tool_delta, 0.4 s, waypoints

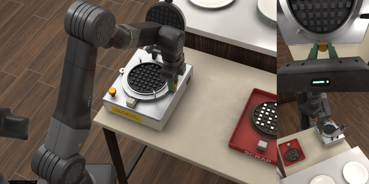R 18 1164 953, 0 100 0, 43 0 90, 29. Base. Camera 2047, -7 78 62, 100 9 0

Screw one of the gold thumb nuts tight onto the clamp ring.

R498500500500500602490 B500500500
